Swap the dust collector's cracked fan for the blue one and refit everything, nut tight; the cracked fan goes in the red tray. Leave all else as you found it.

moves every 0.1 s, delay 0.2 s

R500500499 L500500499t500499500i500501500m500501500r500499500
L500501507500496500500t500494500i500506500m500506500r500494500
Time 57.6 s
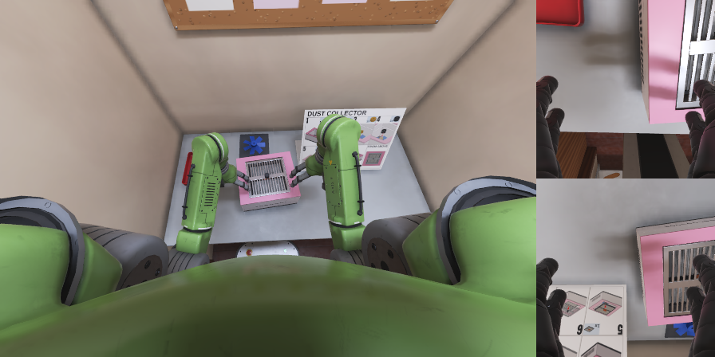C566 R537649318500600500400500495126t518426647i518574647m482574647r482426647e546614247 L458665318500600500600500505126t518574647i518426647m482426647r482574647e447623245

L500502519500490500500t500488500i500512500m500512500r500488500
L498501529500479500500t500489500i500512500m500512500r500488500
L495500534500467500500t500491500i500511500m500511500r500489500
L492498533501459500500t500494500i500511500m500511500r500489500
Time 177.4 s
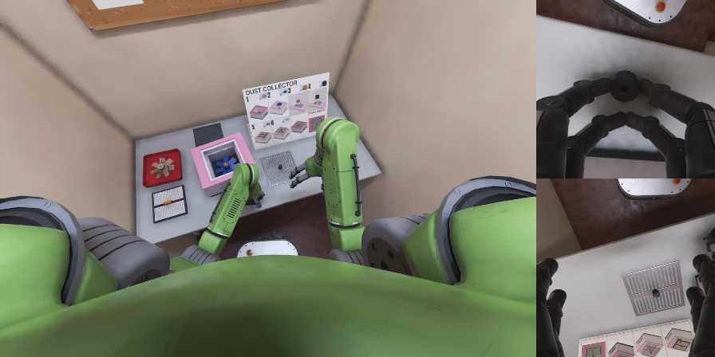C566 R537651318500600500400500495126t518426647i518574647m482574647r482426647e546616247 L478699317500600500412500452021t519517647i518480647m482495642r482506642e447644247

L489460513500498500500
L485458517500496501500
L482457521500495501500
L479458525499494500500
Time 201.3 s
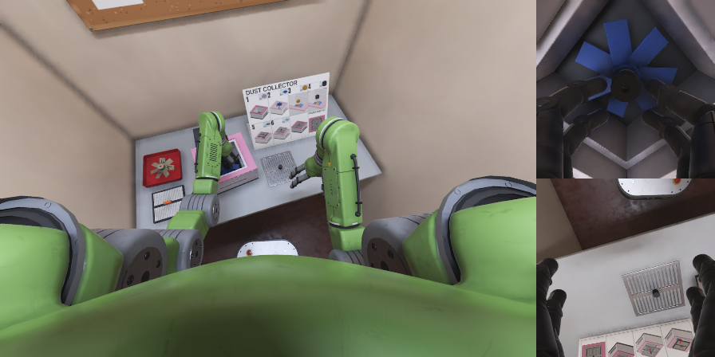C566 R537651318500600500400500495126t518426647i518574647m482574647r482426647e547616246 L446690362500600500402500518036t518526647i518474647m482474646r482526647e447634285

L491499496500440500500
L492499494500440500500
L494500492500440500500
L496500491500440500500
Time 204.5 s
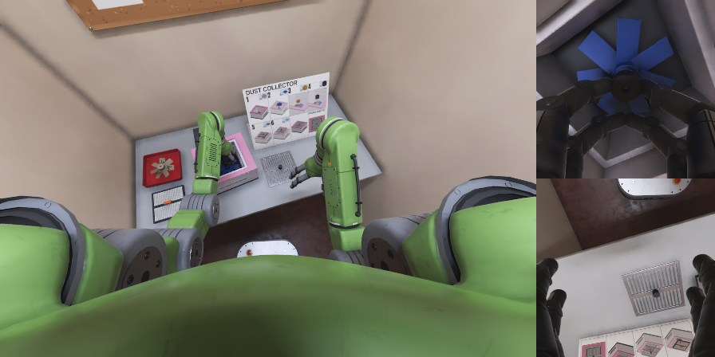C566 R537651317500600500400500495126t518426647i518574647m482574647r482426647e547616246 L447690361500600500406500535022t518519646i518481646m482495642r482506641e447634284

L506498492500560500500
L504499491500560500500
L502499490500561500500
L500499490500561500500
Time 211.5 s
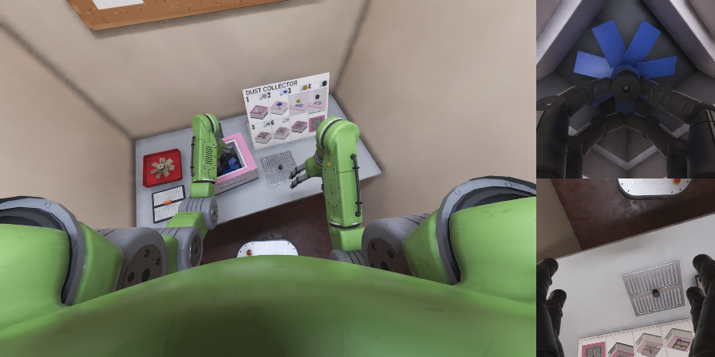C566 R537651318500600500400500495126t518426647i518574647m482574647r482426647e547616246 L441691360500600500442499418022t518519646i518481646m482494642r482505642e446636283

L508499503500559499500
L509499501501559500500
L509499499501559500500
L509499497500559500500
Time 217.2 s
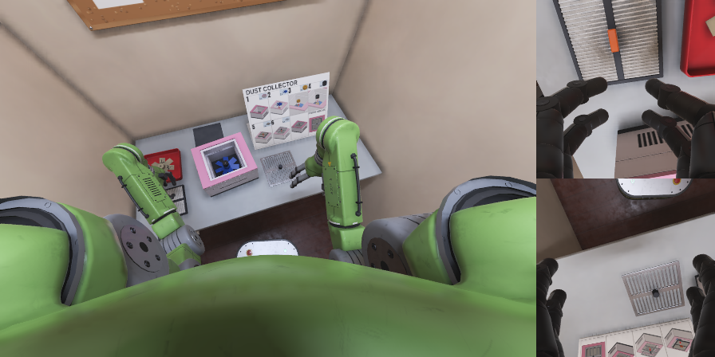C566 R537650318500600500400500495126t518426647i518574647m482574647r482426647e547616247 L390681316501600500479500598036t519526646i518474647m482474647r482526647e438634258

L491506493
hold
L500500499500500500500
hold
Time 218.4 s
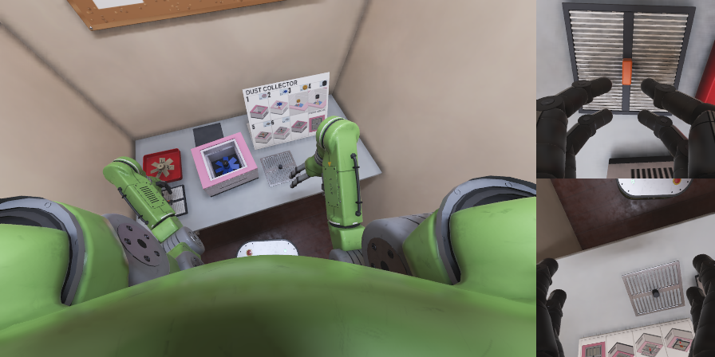C566 R537650318500600500400500495126t518426647i518574647m482574647r482426647e547616247 L385693313501600499469501595026t519522646i518480646m482480646r482520646e437638258

L500516499t500501501i500497501m500497501r500503501
L501512499m500497501r500503501
L501506499
hold
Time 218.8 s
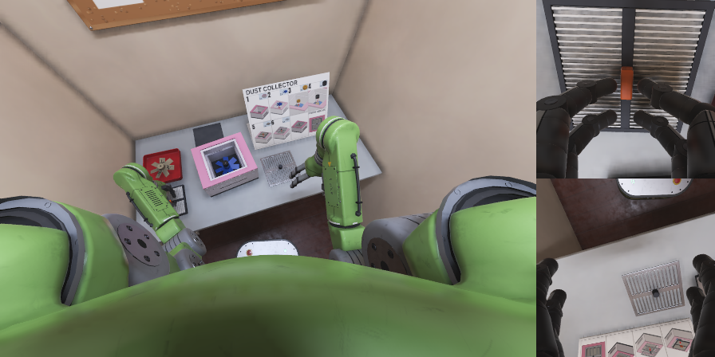C566 R537650318500600500400500495126t518426647i518574647m482574647r482426647e547616247 L385701313500600500469500595022t519520646i518482646m482482646r482518646e437639257

hold
Lt500498500i500502500m500503500r500497500
Lt500496500i500504500m500505500r500495500
Lt500496500
Lt500496500i500504500m500505500r500495500
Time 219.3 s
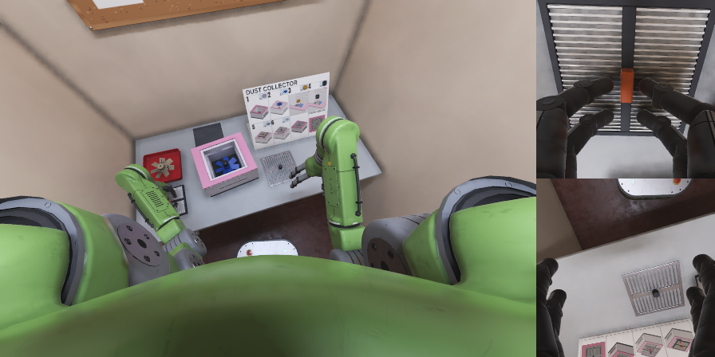C566 R537650318500600500400500495126t518426647i518574647m482574647r482426647e547616247 L385701313500600500469500595021t519519646i518482646m482482647r482518647e438640257

Lt500496500i500504500m500505500r500495500
Lt500496500i500504500m500505500r500495500
Lt500496500i500504500m500505500r500495500
Lt500496500i500504500m500505500r500495500
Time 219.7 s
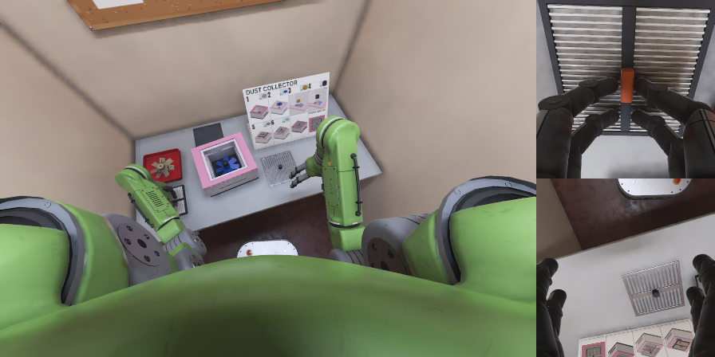C566 R537650318500600500400500495126t518426647i518574647m482574647r482426647e547616247 L385701313500600500469500595011t519514646i518486646m482488647r482512647e438640257

Lt500501500i500499500m500505500r500495500
Li500499500m500505500r500495500
Lt500496498i500506498m500504498r500496498
Lt500489496i500515494m500512494r500488494
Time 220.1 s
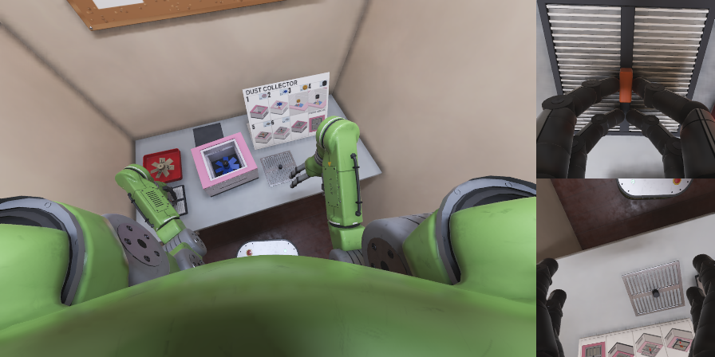C566 R537650318500600500400500495126t518426647i518574647m482574647r482426647e547616247 L385701313500600500469500595011t519514647i518486647m482493647r482507647e437640257

Lt500483493i500522490m500519489r500481489
Lt500483492i500523488m500520488r500480488
Lt500484493
Lt500485493r500481489
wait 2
L500491500
L501481500
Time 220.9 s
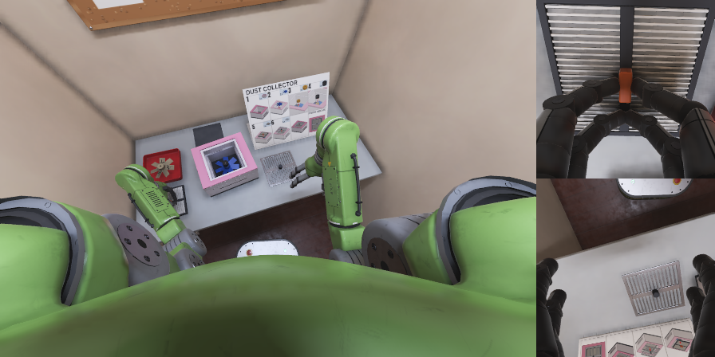C566 R537650318500600500400500495126t518426647i518574647m482574647r482426647e547616247 L385701313500600500469500595006t519510646i518488646m482495645r482505645e438640257

L503471501
L508465504
L516461510
L524460516500499499500
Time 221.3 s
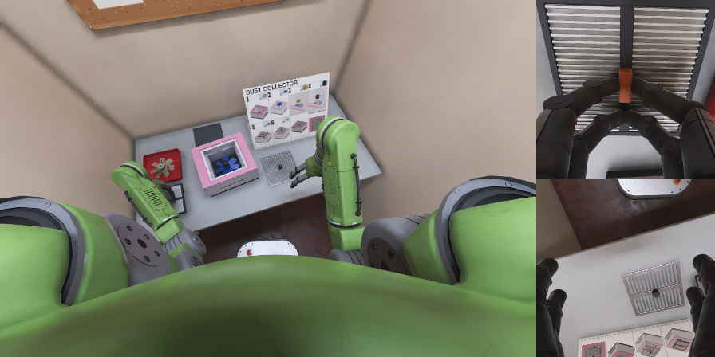C566 R537650318500600500400500495126t518426647i518574647m482574647r482426647e547616247 L386693314500600500469500595006t519510646i518488646m482495645r482505645e438638257

L530459520
L532458523500498500500
L535460524
L537463525499498499500
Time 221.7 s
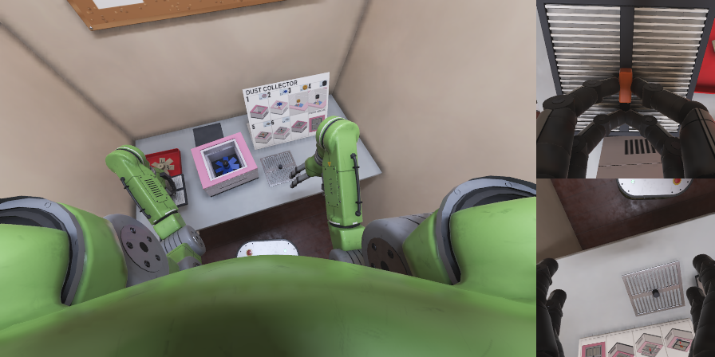C566 R537650318500600500400500495126t518426647i518574647m482574647r482426647e547616247 L395677321500600500468499595006t519510646i518488646m482495645r482505645e438633260

L541472527499498499500
L544481530500497499500
L546491532500497499500
L547496533500497499500
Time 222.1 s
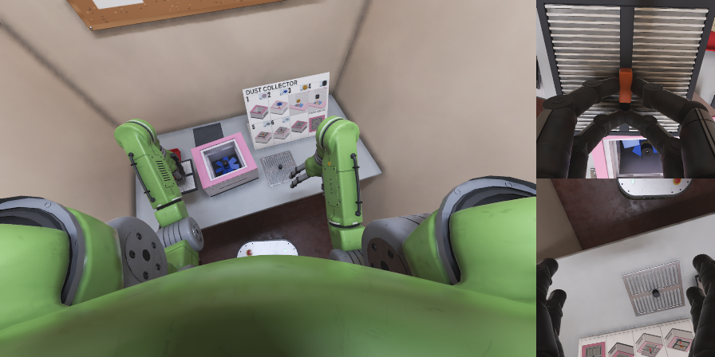C566 R537650318500600500400500495126t518426647i518574647m482574647r482426647e547616247 L411664332499600500465500594006t519510646i518488646m482495645r482505645e440627266

L547499533
L547499531501498500500
L545499530501498500500
L541500528501498499500
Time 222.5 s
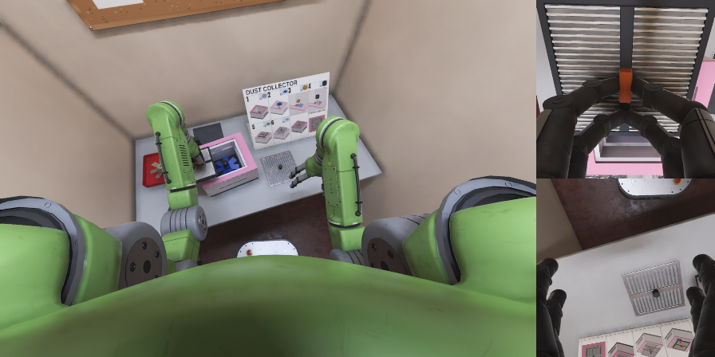C566 R537650318500600500400500495126t518426647i518574647m482574647r482426647e547616247 L430662346500600499462501592006t519510646i518488646m482495645r482505645e443626276

L535504523501498499500
L527509518
L517513511
L508514505
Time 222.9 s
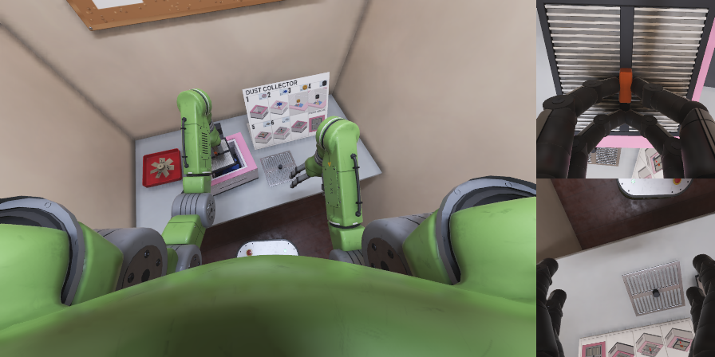C566 R537650318500600500400500495126t518426647i518574647m482574647r482426647e546616246 L446664357499600499459501591006t519510646i518488646m482495645r482505645e447627285

L503510501
hold
hold
hold
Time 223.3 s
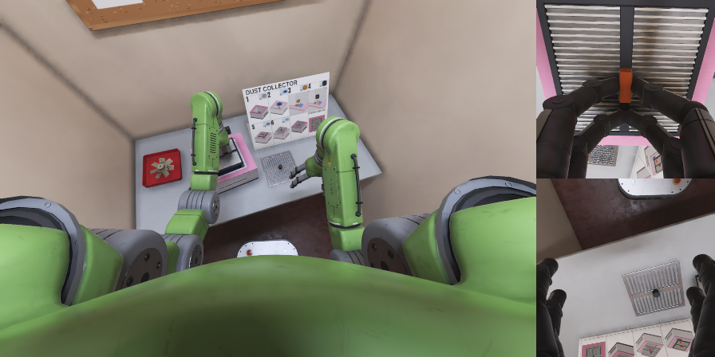C566 R537650318500600500400500495126t518426647i518574647m482574647r482426647e547616246 L449669359500600500459500591006t519511646i518488646m482495645r482505645e448629286

hold
hold
L500508499
L500516499
L500518499
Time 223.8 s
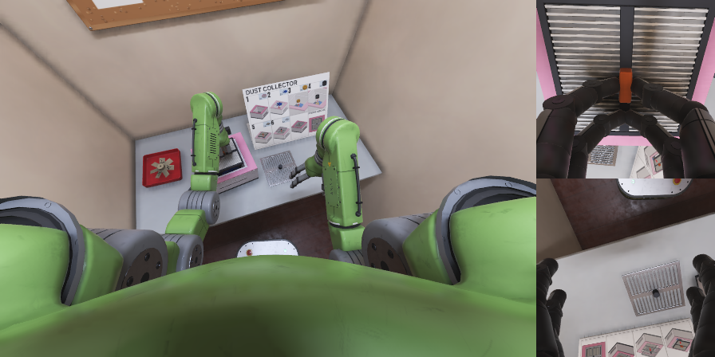C566 R537650318500600500400500495126t518426647i518574647m482574647r482426647e546616246 L449669359500600500459500591006t519511646i518488646m482495645r482505645e448630286

L500513499
L500507499
hold
hold
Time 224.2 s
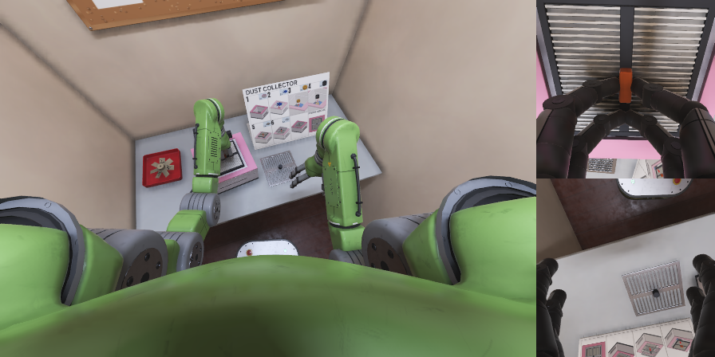C566 R537650318500600500400500495126t518426647i518574647m482574647r482426647e547616246 L449676359500600500459500591006t519511646i518488646m482495645r482505645e448632285

hold
L499506499
L499513499
L500515499
L500511499
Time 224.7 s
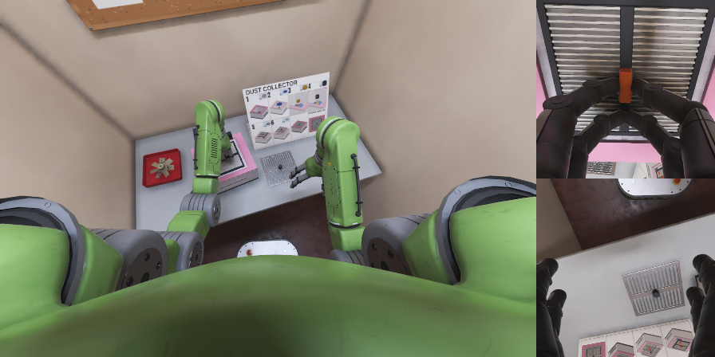C566 R537650318500600500400500495126t518426647i518574647m482574647r482426647e546616246 L449678359500600500459500591006t519511646i518488646m482495645r482505645e448633284

L500506499
hold
hold
hold
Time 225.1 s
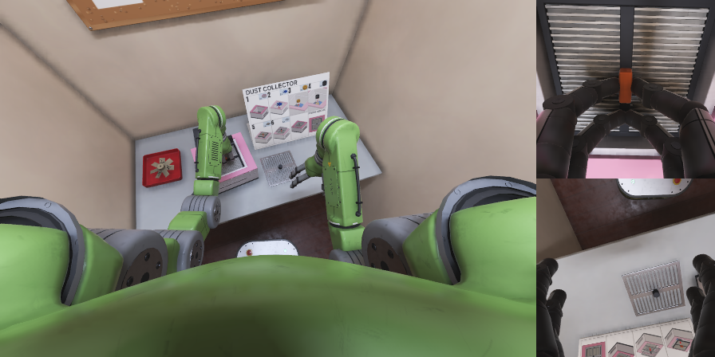C566 R537650318500600500400500495126t518426647i518574647m482574647r482426647e547616246 L449682359500600500459500591006t519510646i518488646m482495645r482505645e448634284

Lt500488495i500517493m500515493r500485493
Lt500496499i500506498m500505498r500495498
Lt500501500i500499500m500499500r500501500
Lt500501500
Lt500502500i500499500m500499500r500501500
Lt500502500i500498500m500498500r500502500
Lt500506500i500494500m500493500r500507500
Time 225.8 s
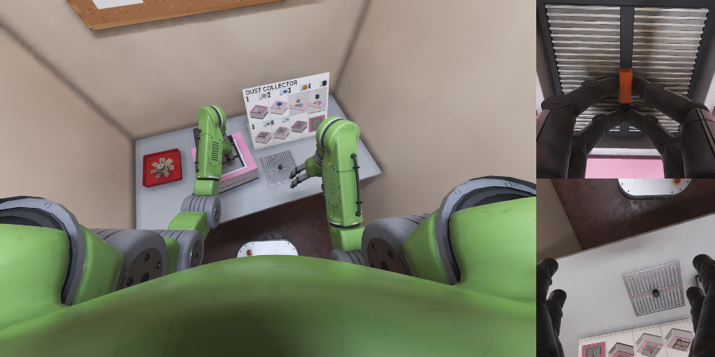C566 R537650318500600500400500495126t518426647i518574647m482574647r482426647e546616247 L449682359500600500459500591010t519513647i518487646m482493646r482507646e448634284

Lt500507500i500493500m500490500r500510500
Lt500504500i500496500m500491501r500509501
Li500499500m500494501r500506501
L500498499
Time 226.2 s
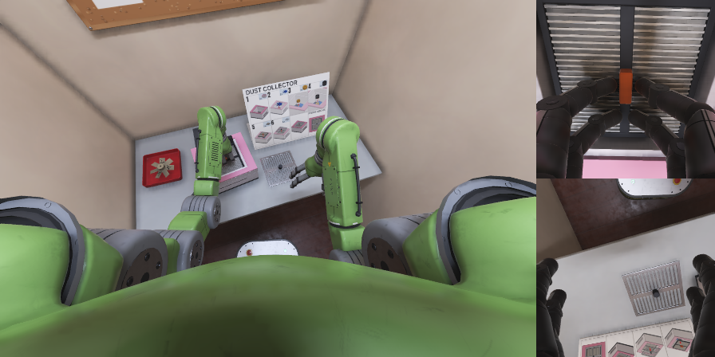C566 R537650318500600500400500495126t518426647i518574647m482574647r482426647e547616246 L449682359500600500459500591022t519519647i518481646m482486646r482514646e448634284

L500490499m500498500r500502500
L501481499
L503474499
L508473499
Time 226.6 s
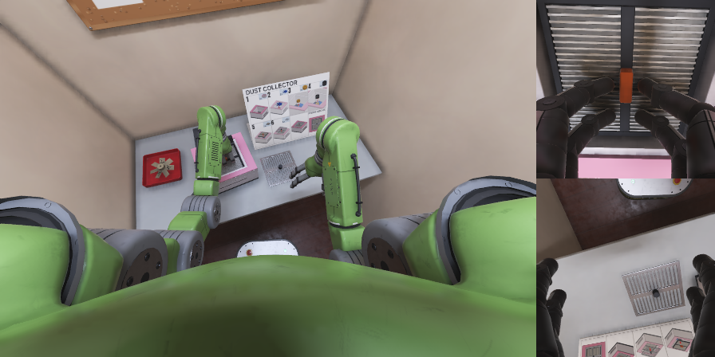C566 R537650318500600500400500495126t518426647i518574647m482574647r482426647e547616246 L449679359500600500459500591022t519519647i518481646m482482646r482518646e448633284

L517478500
L527485500499501500500
L536493501499502500500
L543497501500502500500
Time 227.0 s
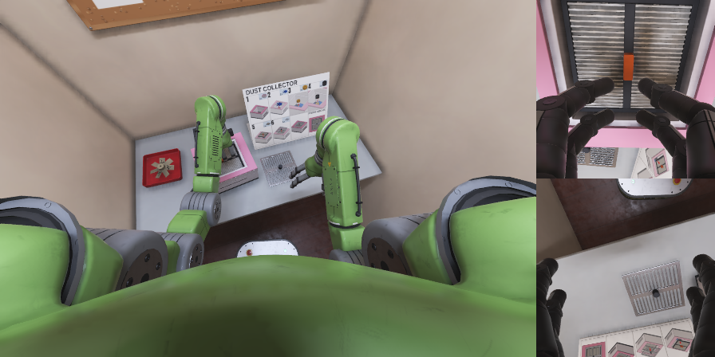C566 R537650318500600500400500495126t518426647i518574647m482574647r482426647e547616247 L454670359500600500459500591022t519519647i518481646m482481646r482519646e450630286

L548499501500502500500
L551500500500502499500
L553504501500503499500
L552509501501503500500
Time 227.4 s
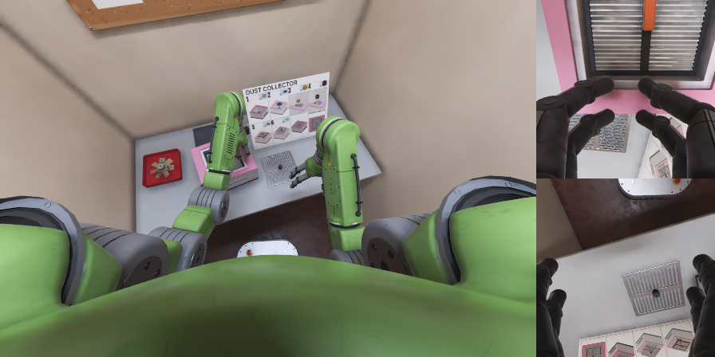C566 R537650318500600500400500495126t518426647i518574647m482574647r482426647e546616246 L472669360499600500462500592022t519519647i518481646m482481646r482519646e458629289

L550515501501503500500
L548520500500503499500
L544522501
L541522501501502499500
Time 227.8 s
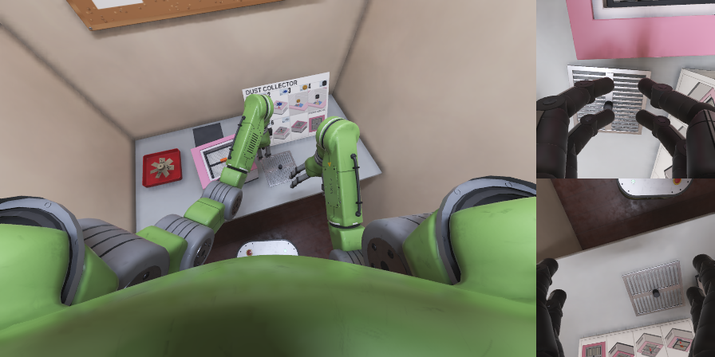C566 R537650318500600500400500495126t518426647i518574647m482574647r482426647e546616246 L493674361499600500465500594022t519519647i518481646m482481646r482519646e467627292

L536520500
L530517500501501499500
L523513500
L518509500
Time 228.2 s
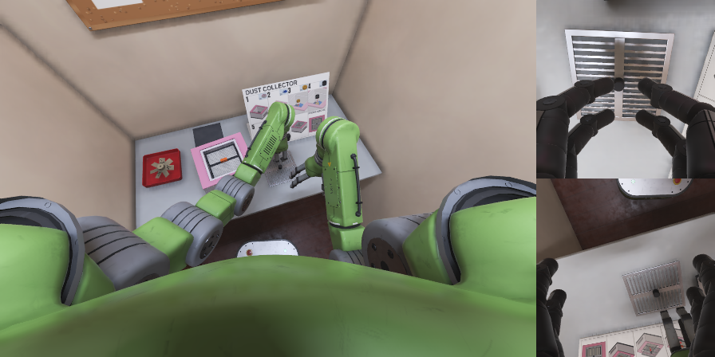C566 R537650318500600500400500495126t518426647i518574647m482574647r482426647e546616246 L510683362499600499468501595022t519519647i518481646m482481646r482519646e474625295

L509505500
L502502499
L499500499
hold
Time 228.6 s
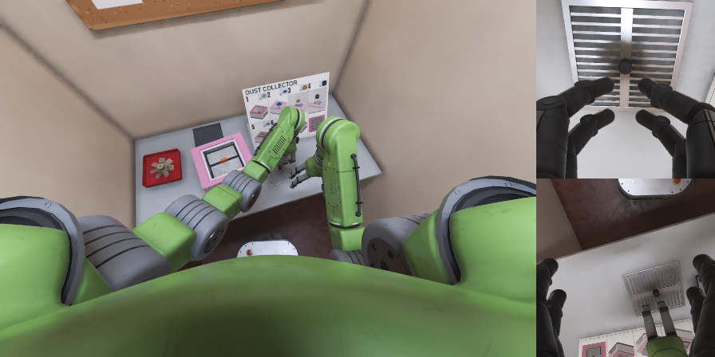C566 R537650318500600500400500495126t518426647i518574647m482574647r482426647e546616246 L516686362499600499468500595022t519519647i518481646m482481646r482519646e477623296

hold
hold
L498499499
L498499500
hold
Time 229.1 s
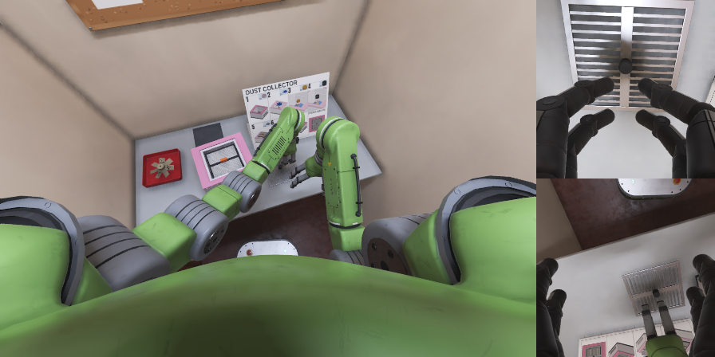C566 R537650318500600500400500495126t518426647i518574647m482574647r482426647e546616246 L516686362500600500468500595022t519519647i518481646m482481646r482519646e477623296

hold
hold
L499508498t500505500i500495500m500494500r500505500
L499518498
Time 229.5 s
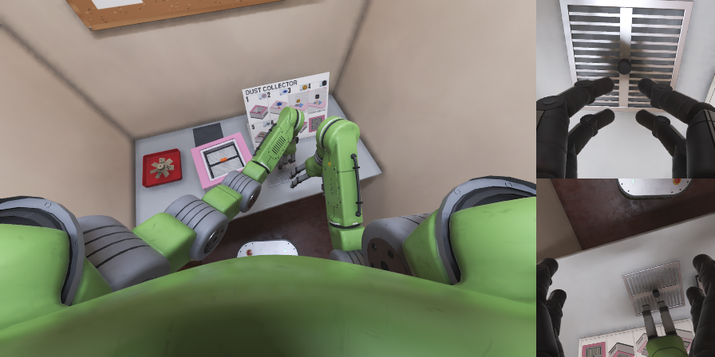C566 R537650318500600500400500495126t518426647i518574647m482574647r482426647e546616246 L516686362500600500468500595022t519519647i518481646m482481646r482519646e477623296

L499525497i500495500r500505500
L499527498t500502500m500498500
L499525498
L499521499
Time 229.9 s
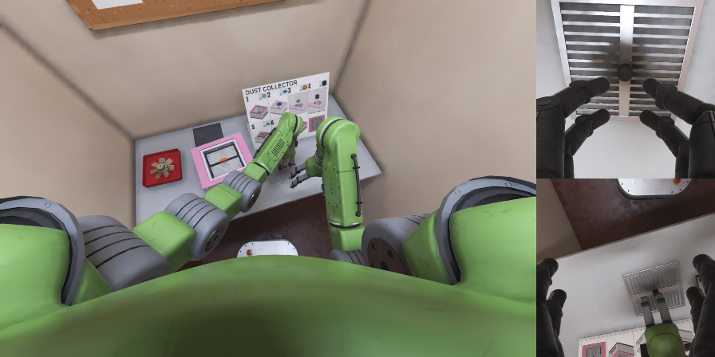C566 R537650318500600500400500495126t518426647i518574647m482574647r482426647e546616246 L516696362499600499468501595032t519524647i518476646m482475646r482524646e477623296

L499517499
L499512499
L499506498
hold
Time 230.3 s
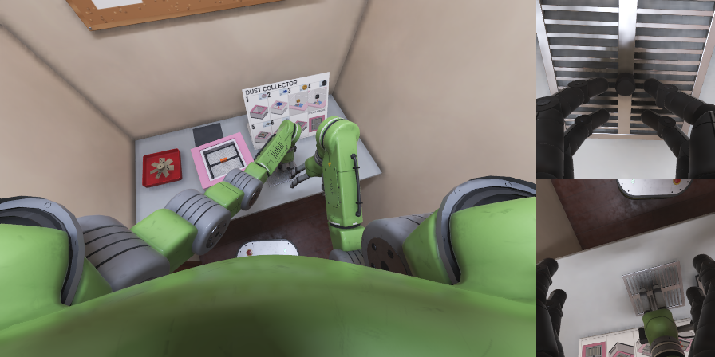C566 R537650318500600500400500495126t518426647i518574647m482574647r482426647e546616246 L516703362500600499468500595033t519524647i518475646m482475646r482525646e478622297

hold
Lt500495500i500505500m500505500r500496500
hold
Lt500495500r500496500
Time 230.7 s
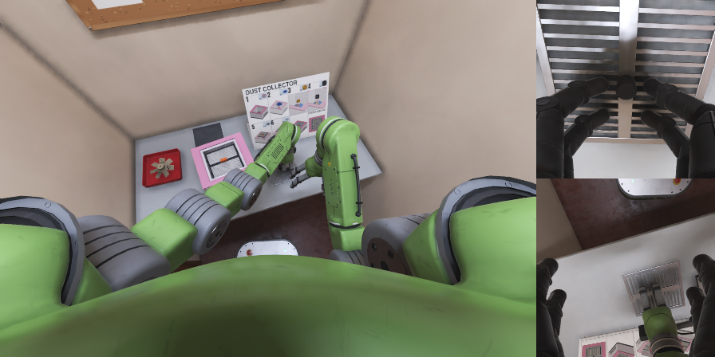C566 R537650318500600500400500495126t518426647i518574647m482574647r482426647e546616246 L516704362500600500468500595032t519524647i518476646m482476646r482524646e477623297

Lt500495500i500505500m500505500r500496500
Lt500495500i500505500m500505500r500496500
Lt500495500r500496500
Lt500499500i500505500m500505500r500496500
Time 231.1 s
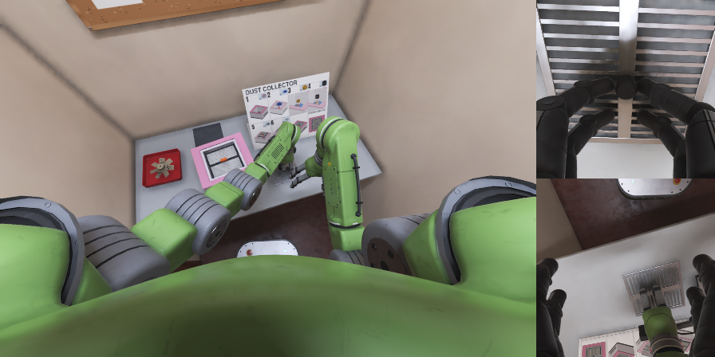C566 R537650318500600500400500495126t518426647i518574647m482574647r482426647e546616246 L516704362500600500468500595019t519517647i518482647m482482646r482519646e477623297

Li500500499m500505500r500496500
Li500500499m500505500r500496500
Lm500505500r500496500
Lm500505500r500496500
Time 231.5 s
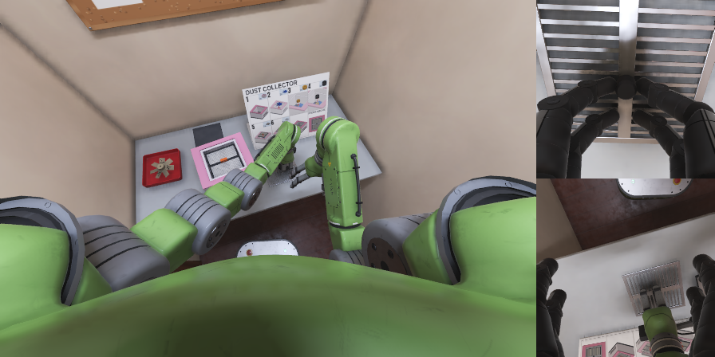C566 R537650318500600500400500495126t518426647i518574647m482574647r482426647e546616246 L516704362500600500468500595018t519517647i518483646m482488647r482515646e477623297

Li500499500m500505500r500496500
Lm500501500r500495500
Lr500495500
Lr500495500
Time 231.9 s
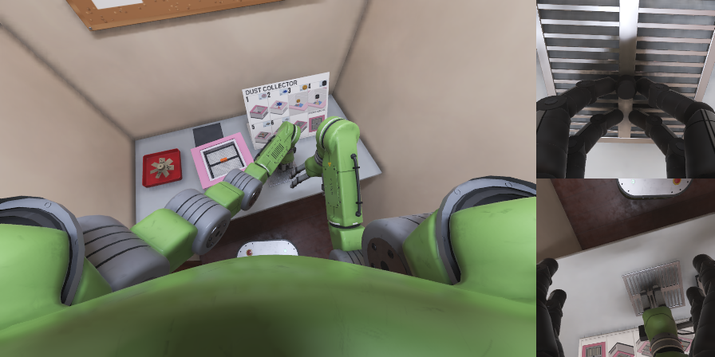C566 R537650318500600500400500495126t518426647i518574647m482574647r482426647e546616246 L516704362500600500468500595019t519517647i518482646m482491647r482510646e477623297

Lt500498499m500502499r500499500
Lt500492497i500509497m500511495r500492496
Lt500486495i500517494m500519491r500485492
Lt500483492i500522490m500524487r500480488
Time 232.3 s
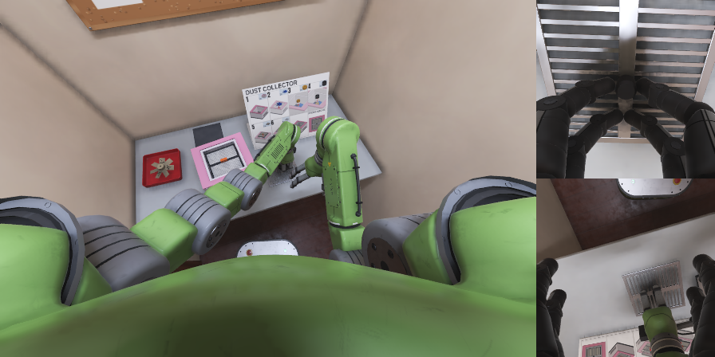C566 R537650318500600500400500495126t518426647i518574647m482574647r482426647e546616246 L516704362500600500468500595017t519516647i518483646m482491647r482506646e477623297

Lt500486494i500517493m500518491r500485492
Lt500492497i500511497m500512495r500491496
Lt500494498i500509497m500509496r500493497
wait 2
L499491500
L499481500
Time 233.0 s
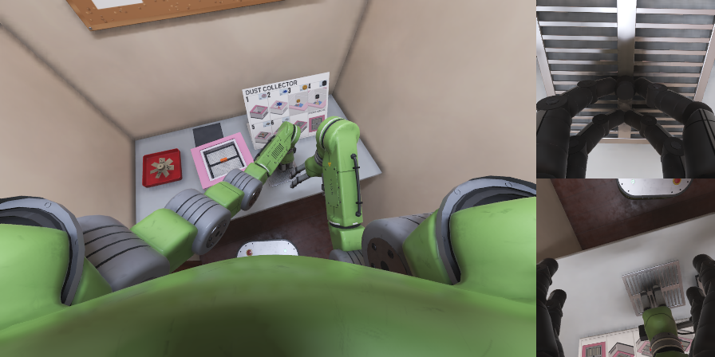C566 R537650318500600500400500495126t518426647i518574647m482574647r482426647e546616246 L516704362500600500468500595015t519515646i518484646m482493646r482505645e477623297

L498471500t500492497i500510496m500511495r500491496
L496465498
L492458498t500490496i500513495m500513494r500489495
L487453498t500489495i500515494m500515492r500487493
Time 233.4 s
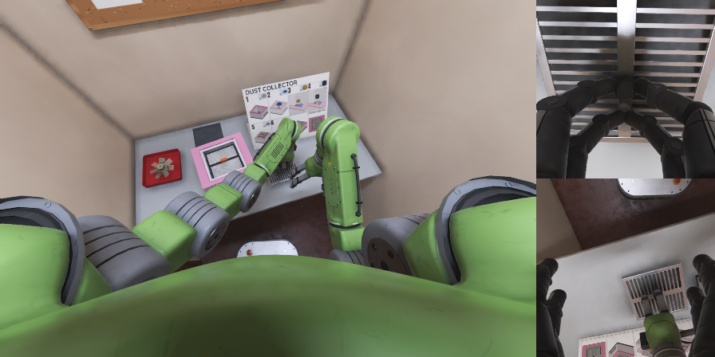C566 R537650317500600500400500495126t518426647i518574647m482574647r482426647e546616246 L515696362500600500468500595015t519515647i518484646m482494646r482505645e476624295

L483449499t500487494i500517493m500517491r500485492
L479450499t500486494i500519492m500519490r500483491
L472457499499499500500t500485493i500522490m500521488r500481489
L464467499499498500500m500521489
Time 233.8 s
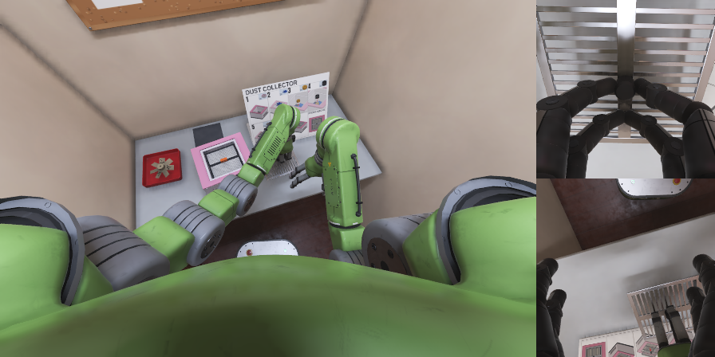C566 R537650318500600500400500495126t518426647i518574647m482574647r482426647e546616246 L510676361500600501468500595014t519514646i518484646m482494646r482505645e473625294

L454480498499498501500
L447489498499497501500
L443496497499497501500
L442498498500497501500
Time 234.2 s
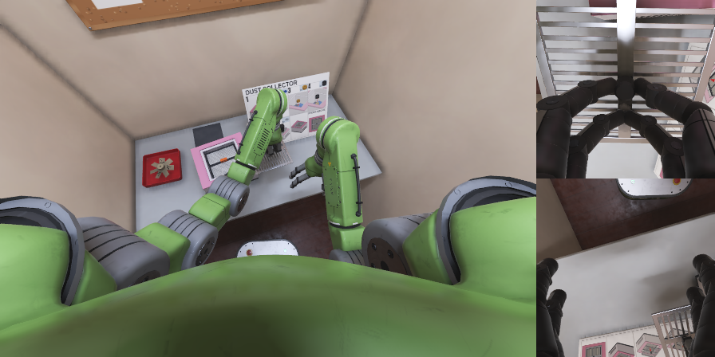C566 R537650318500600500400500495126t518426647i518574647m482574647r482426647e546616246 L494665361501600500466500594013t519514646i518484646m482494646r482505645e465625292

L442500497500497501500
L443500498499497501500
L446500498499497501500
L451500498
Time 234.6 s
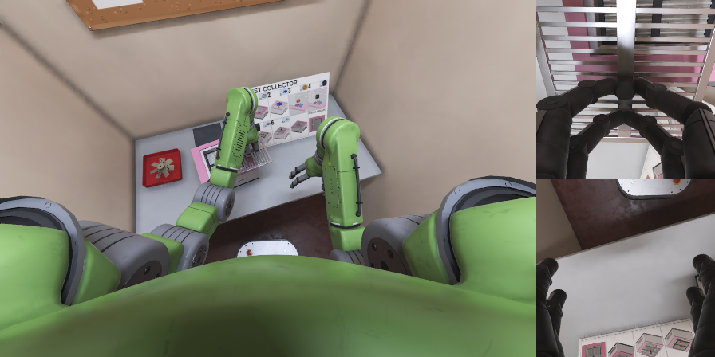C566 R537650318500600500400500495126t518426647i518574647m482574647r482426647e546616246 L471664360501600501462500592013t519514646i518484646m482494646r482505645e455627288

L460504498500498501500
L468510497
Re500501501 L480513498e493501495
L490514499
